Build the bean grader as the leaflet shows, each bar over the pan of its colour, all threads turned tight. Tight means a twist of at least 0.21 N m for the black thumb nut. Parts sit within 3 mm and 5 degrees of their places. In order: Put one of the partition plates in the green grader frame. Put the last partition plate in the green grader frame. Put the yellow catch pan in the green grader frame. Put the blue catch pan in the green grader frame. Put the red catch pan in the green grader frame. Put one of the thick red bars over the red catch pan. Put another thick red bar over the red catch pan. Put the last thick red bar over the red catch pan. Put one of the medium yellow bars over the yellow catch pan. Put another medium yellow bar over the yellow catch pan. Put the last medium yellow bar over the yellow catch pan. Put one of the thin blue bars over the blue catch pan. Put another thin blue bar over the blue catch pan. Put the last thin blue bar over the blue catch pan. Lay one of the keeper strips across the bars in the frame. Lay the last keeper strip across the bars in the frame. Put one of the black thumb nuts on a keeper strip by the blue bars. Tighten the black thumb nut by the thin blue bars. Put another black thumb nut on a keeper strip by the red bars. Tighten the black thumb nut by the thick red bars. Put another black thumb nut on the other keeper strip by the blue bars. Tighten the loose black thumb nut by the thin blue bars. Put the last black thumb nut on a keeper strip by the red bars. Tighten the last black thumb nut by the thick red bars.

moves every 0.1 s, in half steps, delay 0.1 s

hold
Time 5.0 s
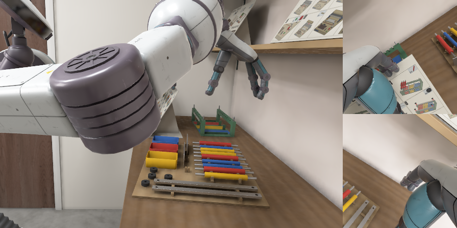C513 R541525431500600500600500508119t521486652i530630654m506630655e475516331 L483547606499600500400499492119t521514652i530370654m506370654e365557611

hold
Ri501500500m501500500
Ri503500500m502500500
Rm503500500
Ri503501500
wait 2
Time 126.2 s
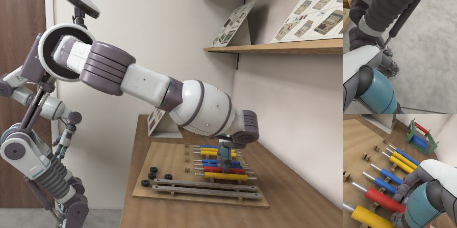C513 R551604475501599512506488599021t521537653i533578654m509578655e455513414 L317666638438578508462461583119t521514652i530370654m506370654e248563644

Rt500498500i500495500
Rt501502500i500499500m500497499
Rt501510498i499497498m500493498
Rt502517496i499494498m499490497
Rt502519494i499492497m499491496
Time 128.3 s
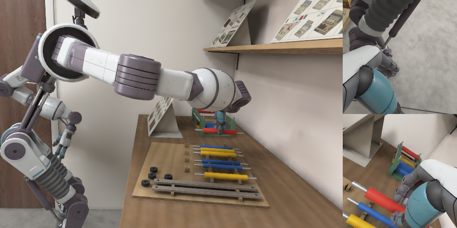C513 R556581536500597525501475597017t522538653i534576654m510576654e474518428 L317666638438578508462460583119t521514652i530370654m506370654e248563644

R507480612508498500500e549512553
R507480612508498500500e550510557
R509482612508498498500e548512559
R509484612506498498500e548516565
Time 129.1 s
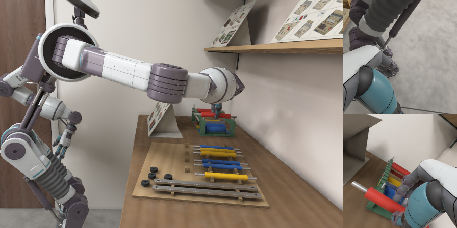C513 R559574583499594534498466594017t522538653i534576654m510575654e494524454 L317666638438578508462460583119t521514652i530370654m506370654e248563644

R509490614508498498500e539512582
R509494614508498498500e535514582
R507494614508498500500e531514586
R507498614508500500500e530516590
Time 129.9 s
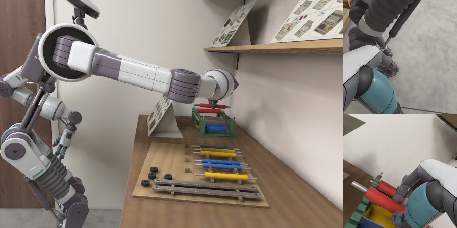C513 R563571634497590544495456590017t522538653i534576654m510575654e509531497 L317666638437578508462460583119t521514652i530370654m506370654e248563644

R509502612508500500500e508516606
R507518608508500500500e501524606
R508540598506500498500e494534603
R506558568506500498500e489544577
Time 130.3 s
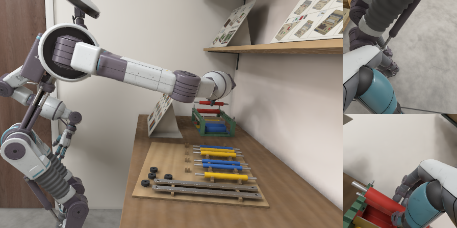C513 R565574658496588548494452587017t522538653i534576654m510575654e510536519 L317666638438578508462460583119t521514652i530370654m506370654e248563644

R504566536506500500500e487546547
R503546510
hold
R500498498500500498500
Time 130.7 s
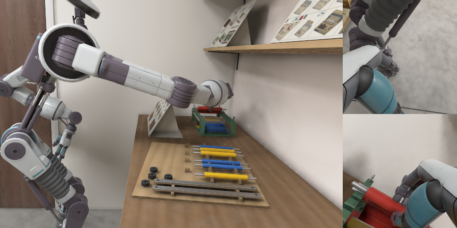C513 R566584665496586550494449586017t522538653i534576654m510575654e508542526 L317666638437578508462461583119t521514652i530370654m506370654e248563644

hold
hold
R500514502500500498500
R500524502
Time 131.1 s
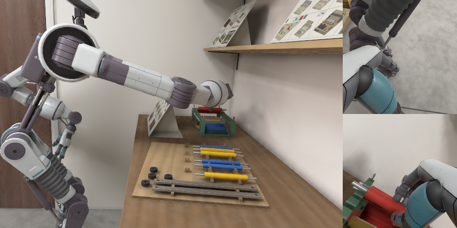C513 R566584665496586550493449586017t522538653i534576654m510575654e508542526 L317666638438578508462461583119t521514652i530370654m506370654e248563644

R498528502500500498500
R500520500
R500516500
R500512500
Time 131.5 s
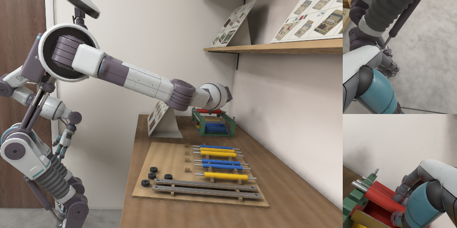C513 R566589665497586550492450586017t522538653i534576654m510575654e507545527 L317666638438578508462461583119t521514652i530370654m506370654e248563644

hold
R500502500
hold
hold
Rt500510497i499497499m499495498
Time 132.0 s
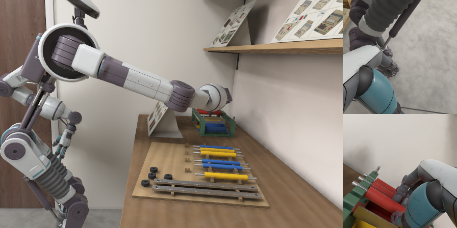C513 R566591665498586550492450586017t522538653i534576654m510576654e506546527 L317666638438578508462461583119t521514652i530370654m506370654e248563644

Rt501500500i500499500m500499500
Rt500499500i500501500m500501500
hold
Rt500500499i500502500m500501500
Rt500499500i500502500m500502500
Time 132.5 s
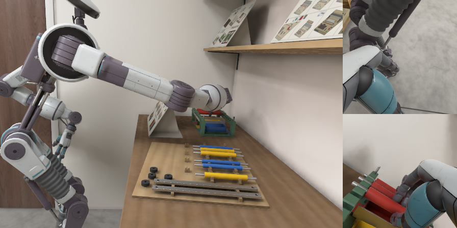C513 R566590665498586550493450586021t522536653i534576654m510577654e506546527 L317666638438578508462461583119t521514652i530370654m506370654e248563644

Rt500497500i500505500m500504500
Rt500497500i500506500m500504500
Ri500506501
Rt501500500i501506501
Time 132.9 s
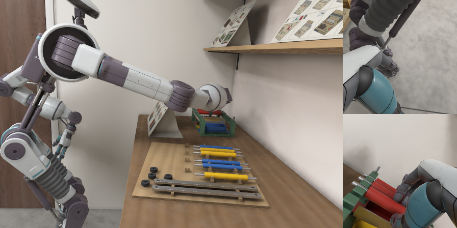C513 R566591665498586550493450586026t522533653i533579653m510580654e506546527 L317666638438578508462460583119t521514652i530370654m506370654e248563644

Rt500501500
Ri501505501
hold
hold
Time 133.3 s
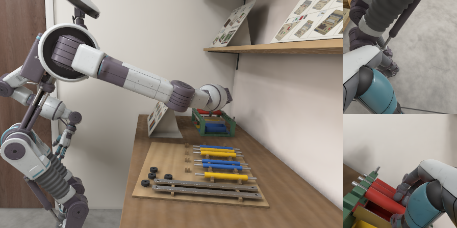C513 R566590665498586551493449586027t522533653i534581654m510581654e506546527 L317666638438578508462460583119t521514652i530370654m506370654e248563644

hold
hold
Ri501504502
hold
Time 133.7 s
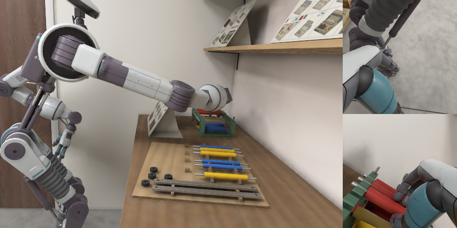C513 R566590665498586551493449586027t522533653i534581654m510581654e506546527 L317666638438578508462460583119t521514652i530370654m506370654e248563644

R498502502i500504501m499499500
R498484496t500499500i500501500m499500500
R499460484t500503500i500499500m499498500
R499450454496502500500t500508499i499494499m500496499e514464441
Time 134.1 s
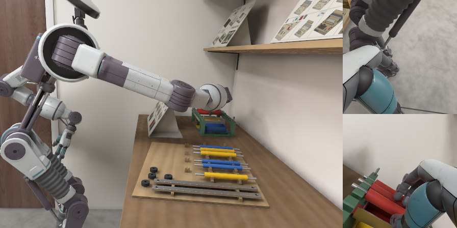C513 R565588664498586551493449586028t522533653i534583655m509581654e507545526 L317666638438578508462461583119t521514652i530370654m506370654e248563643

R495464422494502500500t501513497i499492498m500494498e513462413
R494486396492502498500t499499500i500499500m500501500e506472395
R491500388492502500500t499496501m500503501e497480392
R491508388492502500500t499493502e492484394
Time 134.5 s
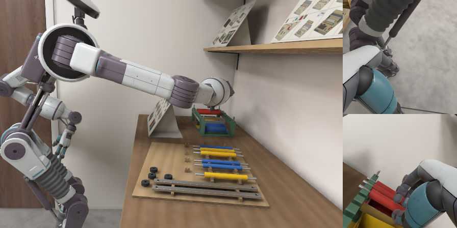C513 R564582644500589546494454589020t522538652i534579654m509579654e509537504 L317666638438578508461461583119t521514652i530370654m506370654e248563644

R491510390490502503500e488484401
R489510388490502503500e484484405
R491508388490502501500e480482407
R491508386490502501500e476480409
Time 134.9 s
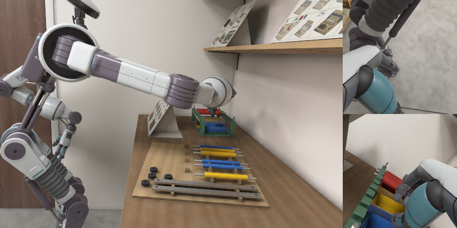C513 R562583624501591541496459591024t521536653i534580654m509580654e506535488 L317666638438578508461461583119t521514652i530370654m506370654e248563643

R491510388490502503500e475482413
R491510388490502503500e471482416
R491510388490502503500e467482418
R491506388492502500500e465480422
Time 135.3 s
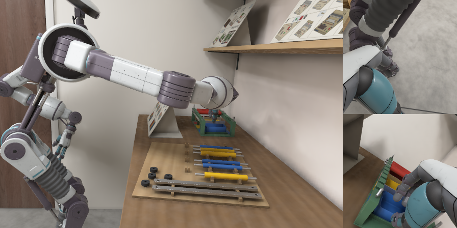C513 R560585601501594535498465594024t521536653i534580654m509580654e501531469 L317666638438578508461461583119t521514652i530370654m506370654e248563643

R491508388490502501500e463484426
R491510388490502503500e462482428
R493510390490502503500e460482432
R493506390490502501500e458480434
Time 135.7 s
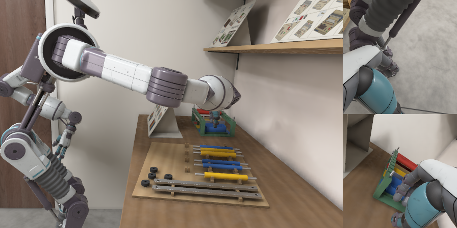C513 R558587577502596529500471596024t521536653i534580654m509580654e493527453 L317666638438578508462461583119t521514652i530370654m506370654e248563643

R493508390490502501500e456480437
R491508388490502503500e454478439
R491508390490504503500
R491508390490504503500
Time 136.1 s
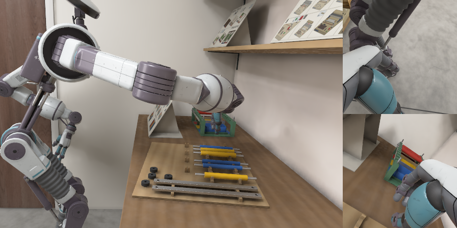C513 R557588554502597523502477597024t521536653i534580654m509580654e484523439 L317666638438578508461461583119t521514652i530370654m506370654e248563644

R491510390490502503500
R491508388492502500500
R493508392492502500500
R495522410492502502500
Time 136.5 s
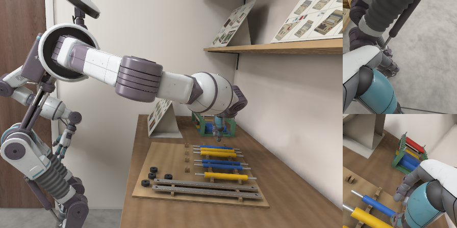C513 R555590530502599517504483598024t521536653i534580654m509580654e473519428 L317666638438578508462461583119t521514652i530370654m506370654e248563643

R496534434492502502500
R498532464
hold
hold
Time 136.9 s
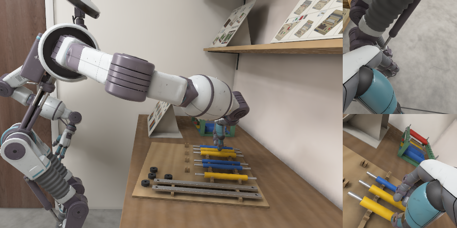C513 R554596518501599513505487599024t521536653i534580654m509580654e468518423 L317666638438578508462461583119t521514652i530370654m506370654e248563644

hold
hold
R500500500
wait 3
R502518500e504498504
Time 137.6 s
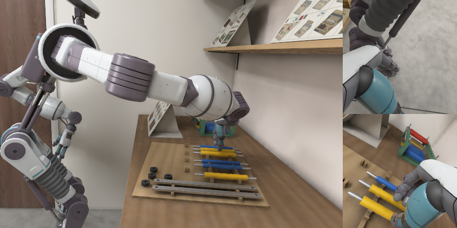C513 R554596518501599512505487599024t521536653i534580654m509580654e468518423 L317666638438578508462460583119t521514652i530370654m506370654e248563644

R502536500
R500544500
R500540498
R500522498
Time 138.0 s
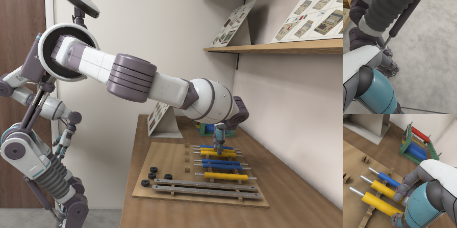C513 R554602518501599512505487599024t521536653i534580654m509580654e469519424 L317666638438578508462461583119t521514652i530370654m506370654e248563644

hold
hold
hold
Rt500502500i500499500m500499500
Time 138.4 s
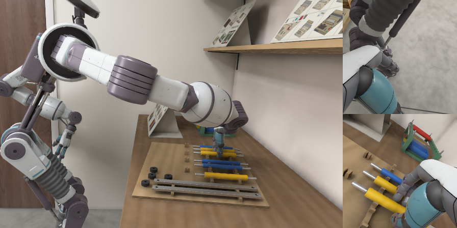C513 R554604518501599513505487599024t521536653i534580654m509580654e469520425 L317666638438578508462461583119t521514652i530370654m506370654e248563644

Rt500505500i500496500m500495500
hold
Rt500504500i500496500m500495500
Rt501500500i499500500m500499500
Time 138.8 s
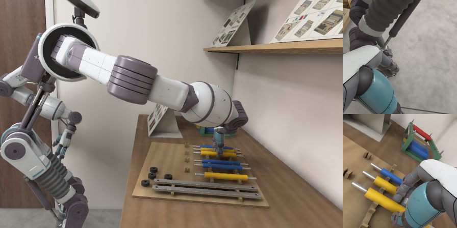C513 R554604518501599513505487599017t521539653i534577655m509576655e469520425 L317666638438578508462461583119t521514652i530370654m506370654e248563644

Rt501507498i499497499m500497498
Rt501515496i499494498m500494497
Rt502520494i499491497m499491496
R500496502
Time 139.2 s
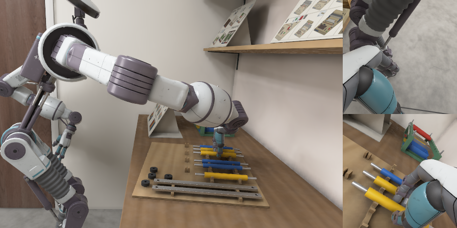C513 R554604518501599512505487599015t522540653i533576654m509576654e469520425 L317666638438578508462461583119t521514652i530370654m506370654e248563644

R500478504t501519494i499491497m499490496
R503456510
R504440536504498500500
R504438564506498500500
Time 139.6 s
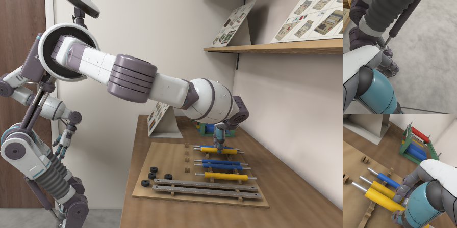C513 R554597521501599513505487599014t521541653i534575654m509575654e469519425 L317666638438578508462460583119t521514652i530370654m506370654e248563644

R508446590508498500500e534498528
R510460602508498500500
R511466608510496499500
R509466610510496499500
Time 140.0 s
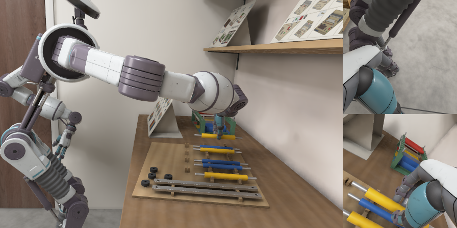C513 R556588539501598518503482598014t521541653i534575654m509575654e475519430 L317666638438578508462460583119t521514652i530370654m506370654e248563644

R509468608510498499500
R509468610510498499500e545508553
R509468610510496499500e546506557
R509470610510496499500e546508561
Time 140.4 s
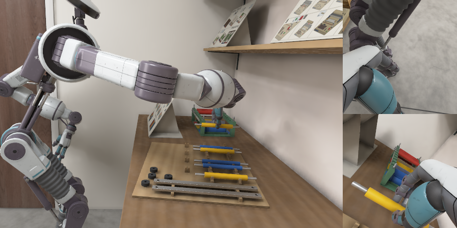C513 R558582562500597525501475597014t521541653i534575654m509575654e485522440 L317666638438578508462460583119t521514652i530370654m506370654e248563644

R509474610510498499500e544510563
R509476610508498500500e542510568
R509476610508498500500e540512572
R509478610510498499500e539512574
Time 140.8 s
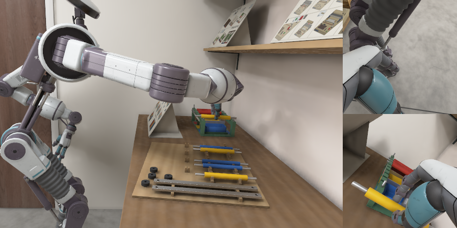C513 R560576585499595531499469595014t521541653i534575654m509575654e494524454 L317666638438578508462460583119t521514652i530370654m506370654e248563644

R511484610510498497500e537512576
R511484612510498497500e535512580
R509488612510498499500e533514584
R509492612510498499500e529518588
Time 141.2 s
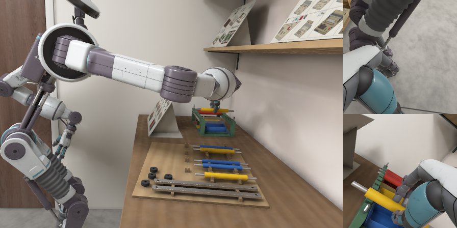C513 R562572609499593537497463593014t521541653i534575654m509575654e503526471 L317666638438578508462460583119t521514652i530370654m506370654e248563644

R509496614510498499500e526520593
R509496614510498499500e522520597
R509500612510498499500e518520599
R511504612510498499500e512522601
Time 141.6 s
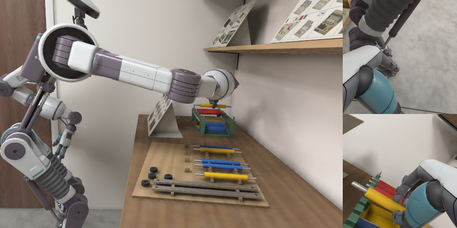C513 R564571635497590544495456590014t521541653i534575654m509575654e509531496 L317666638438578508462460583119t521514652i530370654m506370654e248563644

R511520608510498497500e506530602
R508538598508498498500e498540598
R506556566508498500500e490546573
R504566534
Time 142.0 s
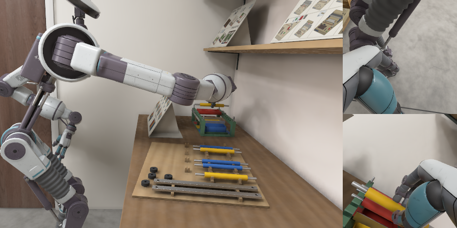C513 R566576654496588548494452587014t521541653i534575654m509575654e510536512 L317666638438578508462460583119t521514652i530370654m506370654e248563644

R503546510504500498500
hold
R500498498
hold
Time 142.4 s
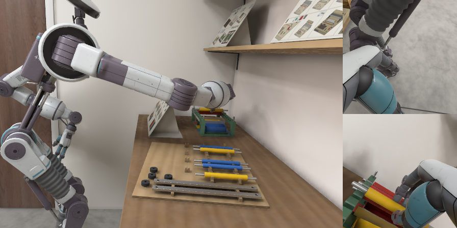C513 R566584657496586550493450586014t521541653i534575654m509575654e508542518 L317666638438578508462460583119t521514652i530370654m506370654e248563644

R500504500
R500514500500502500500
R500526500
R500526500
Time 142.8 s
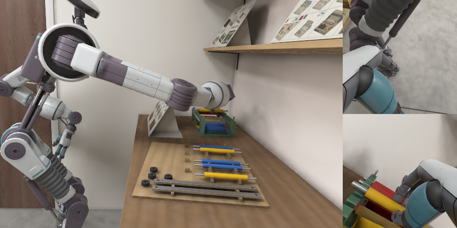C513 R566586657497587550494450586014t521541653i534575654m509575654e508543518 L317666638438578508462461583119t521514652i530370654m506370654e248563644

R500520500502500498500
R500516500
R498516500
hold
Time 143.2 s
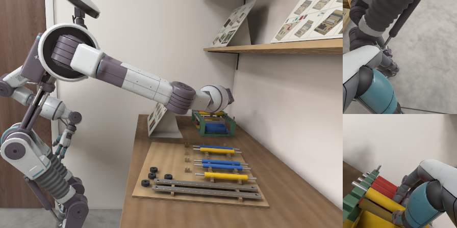C513 R566590657498586551493449586014t521541653i534575654m509575654e506547519 L317666638438578508462461583119t521514652i530370654m506370654e248563644

hold
R500500500
hold
Rt501515496i499494499m500494498
Rt500505499i500498500m500498500
Rt500499500i500501500m500501500
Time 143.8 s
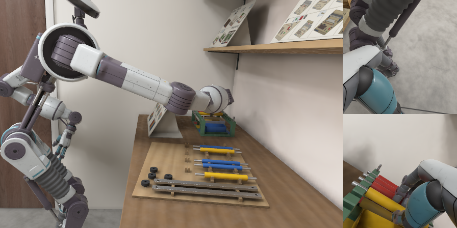C513 R566590657498586551493449586015t521540653i534576655m509576655e506547519 L317666638438578508462460583119t521514652i530370654m506370654e248563644

hold
Ri500501499m500501499
Rt500499500i500501500
Rt500497500i500503500m500503500
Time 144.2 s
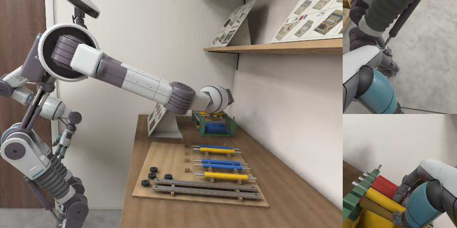C513 R566590657498586551493449586018t521539653i534577654m509577654e506547519 L317666638438578508462461583119t521514652i530370654m506370654e248563644

Rt500496500i500504500m500504500
Ri500504500m500503500
Rt500499500i500504500
hold
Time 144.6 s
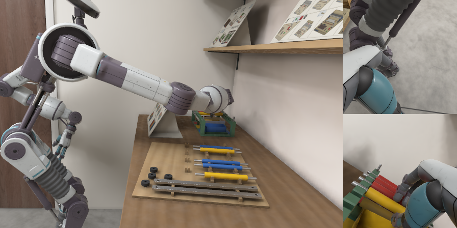C513 R566591657498586551493449586024t521535653i533579654m509580654e506547519 L317666638438578508462460583119t521514652i530370654m506370654e248563644

hold
hold
R500478492i500505502
R501456478i500501501e512468467
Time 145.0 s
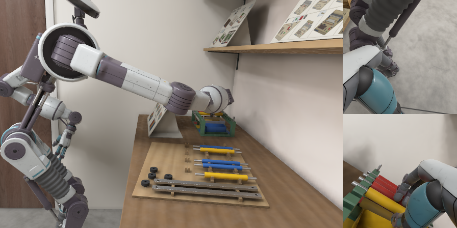C513 R566590657498586551493449586025t521535653i533581653m509580654e506547519 L317666638438578508462461583119t521514652i530370654m506370654e248563644

R499450448496502500500t501504499i500501500m500499500e512458439
R493466422492502500500t500501500i500497500m500500501e507464419
R492486404490502501500i500498500e498474406
R490502396490502501500e494480404
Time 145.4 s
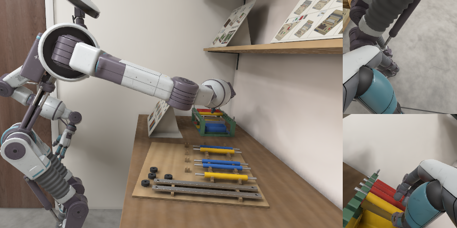C513 R565582645499588548494452588023t521537653i533582655m509580655e508540507 L317666638438578508462461583119t521514652i530370654m506370654e248563644

R490508394490502501500t500499500e488482405
R492508394490502501500e484480407
R492508394490502503500e481480411
R490510394490502503500e479480415
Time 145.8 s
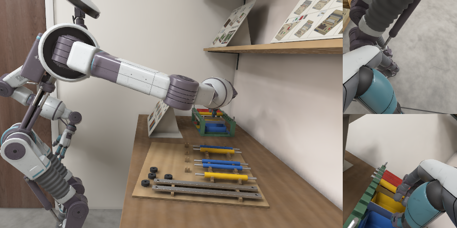C513 R563583623500591541496459591024t521536653i533581655m509580655e506535487 L317666638438578508462461583119t521514652i530370654m506370654e248563644

R492508394490502501500e475480417
R492510394490502501500e471482420
R490508394490502501500e469480422
R490510394490502503500e467480426
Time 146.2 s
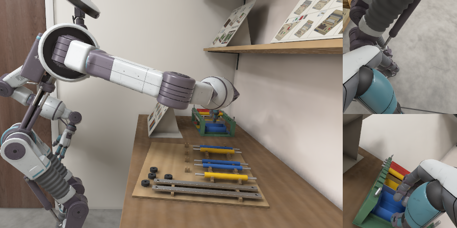C513 R561585597501594534498466594024t521536653i533581655m509580655e499530465 L317666638438578508462461583119t521514652i530370654m506370654e248563644

R492508394490504503500
R492508396488504501500
R490510396488502501500
R491508394490502503500e462478438
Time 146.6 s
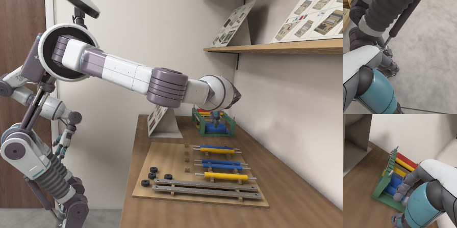C513 R559587578502596528501472596024t521536653i533581655m509580655e493528453 L317666638438578508462461583119t521514652i530370654m506370654e248563644

R492508394490502503500
R492508394490502501500
R490510396490502501500
R492510394490504503500
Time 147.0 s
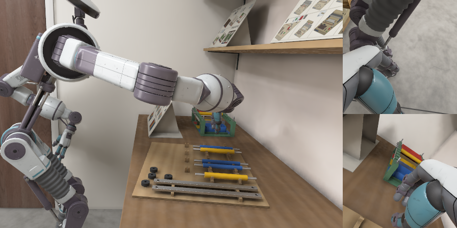C513 R557589556502598522502478598024t521536653i533581655m509580655e484524440 L317666638438578508462461583119t521514652i530370654m506370654e248563644

R492508396490504503500e459476452
R490512400490502501500
R493524420490502501500
R495536444
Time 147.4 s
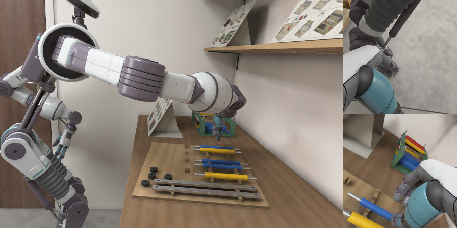C513 R555591534502599515505485599024t521536653i533581655m509580655e475519430 L317666638438578508462461583119t521514652i530370654m506370654e248563644

R498528474496500502500
R500512492
R500500500498500500500
R500498500
